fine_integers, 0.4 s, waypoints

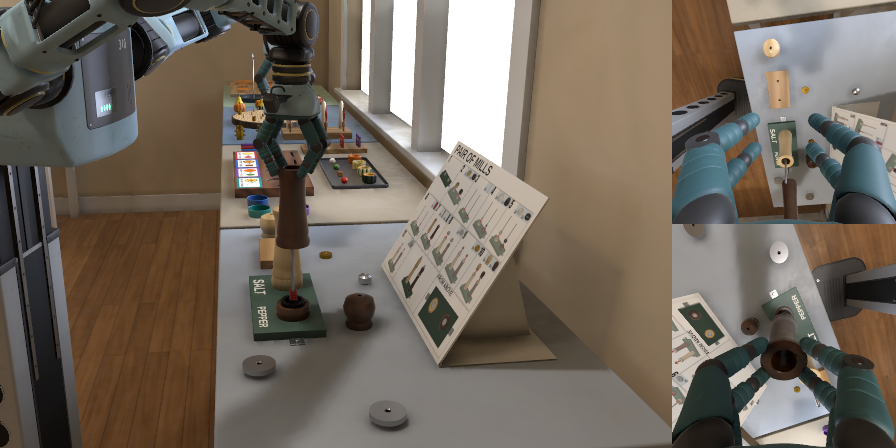R 422 -29 277, 0 0 -100, -98 21 0, 31, tips 19 -23 130, 19 24 130, -19 23 130, -19 -23 130. L 354 299 341, 0 0 -100, 99 13 0, 50, tips 19 33 131, 19 -33 131, -19 -33 131, -19 33 131. Base. Camera 606 -1130 542, -10 95 -31, 99 11 1
42162,-2887,27691,19689,-24454,-11,3062,1895,-2325,13013,1857,2357,13041,-1857,2277,13040,-1857,-2309,13033,35388,29904,34055,20663,23638,-13,4965,1859,3293,13099,1857,-3292,13120,-1857,-3349,13105,-1857,3343,13136,0,0,0

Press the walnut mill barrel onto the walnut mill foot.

42120,-2886,19718,19698,-24484,4,1548,1896,-929,12525,2157,-43,12141,-1557,-23,12140,-1557,-9,12134,35392,29883,34053,20675,23650,2,4978,1900,3346,13168,1857,-3284,13127,-1857,-3341,13112,-1857,3335,13143,-3,-8,-1
